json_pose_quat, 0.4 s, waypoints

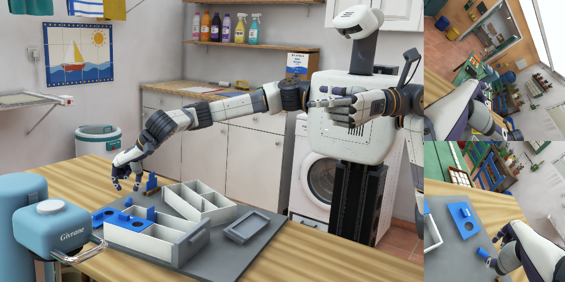R 630 -456 75, -12 -8 -99, 58 -82 0, 19, tips 15 23 124, 15 71 126, 6 43 74, -10 40 65, -22 39 59. L 538 69 404, 20 -98 1, -97 -19 16, 72, tips 15 12 123, 15 -105 124, 6 -44 74, -10 -40 66, -21 -39 60. Base. Camera 1386 418 541, -77 -58 -27, -61 79 4
{"right": {"position": [0.630, -0.456, 0.075], "rotation": [0.021, 0.951, 0.301, -0.071], "gripper": 0.019, "thumb": [0.015, 0.023, 0.124], "index": [0.015, 0.071, 0.126], "middle": [0.006, 0.043, 0.074], "ring": [-0.010, 0.040, 0.065], "little": [-0.022, 0.039, 0.059]}, "left": {"position": [0.538, 0.069, 0.404], "rotation": [0.492, 0.579, -0.401, 0.512], "gripper": 0.072, "thumb": [0.015, 0.012, 0.123], "index": [0.015, -0.105, 0.124], "middle": [0.006, -0.044, 0.074], "ring": [-0.010, -0.040, 0.066], "little": [-0.021, -0.039, 0.060]}, "base": [0.000, 0.000, 0.000]}

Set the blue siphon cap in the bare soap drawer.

{"right": {"position": [0.606, -0.473, 0.081], "rotation": [-0.028, 0.947, 0.309, 0.083], "thumb": [0.015, 0.024, 0.124], "ring": [-0.010, 0.041, 0.066], "little": [-0.021, 0.039, 0.059]}, "left": {"position": [0.533, 0.012, 0.358], "rotation": [0.400, 0.509, -0.559, 0.518], "gripper": 0.054, "thumb": [0.015, 0.001, 0.124], "index": [0.015, -0.088, 0.125], "middle": [0.006, -0.044, 0.075]}}
